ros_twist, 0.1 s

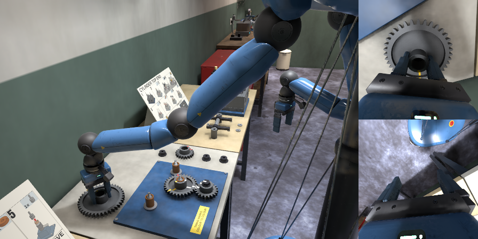R 252 -213 108, 0 0 -100, 0 100 0, 94. L 482 602 28, 0 0 -100, 9 100 0, 46. Base. Camera -303 866 697, 70 -57 -43, -65 -76 -4

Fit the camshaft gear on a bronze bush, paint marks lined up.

right_twist: {linear: {x: 0.000, y: 0.000, z: 0.000}, angular: {x: 0.00, y: 0.00, z: 0.00}}
right_gripper: {position: 0.094}
left_twist: {linear: {x: 0.000, y: 0.003, z: 0.054}, angular: {x: 0.00, y: 0.00, z: 0.00}}
left_gripper: {position: 0.027}
cmd_vel: {linear: {x: 0.000, y: 0.000}, angular: {z: 0.00}}
